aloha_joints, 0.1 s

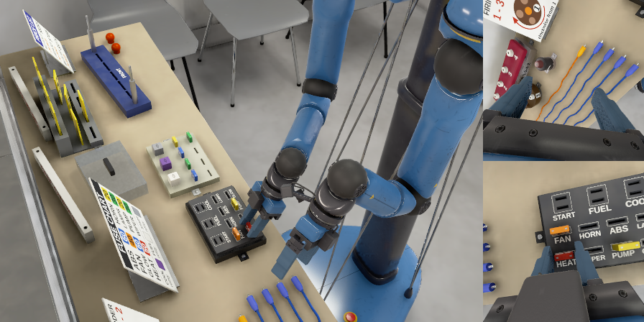R joints -45 -4 103 -21 -78 46, 423 17 56, 49 0 -87, -1 -100 0, 36. L joints 8 -1 139 0 -108 102, 459 271 256, 50 7 -87, -81 -33 -49, 94. Torso joints 718. Base. Camera 846 779 1216, -32 -61 -72, -89 45 1
[0.148, -0.019, 2.423, 0.007, -1.879, 1.779, 1.00, -0.782, -0.071, 1.799, -0.360, -1.367, 0.801, 0.38, 0.718, 0.000, 0.000, 0.000]

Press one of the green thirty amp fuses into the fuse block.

[0.148, -0.020, 2.423, 0.007, -1.878, 1.779, 1.00, -0.782, -0.072, 1.831, -0.358, -1.395, 0.790, 0.46, 0.718, 0.000, 0.000, 0.000]
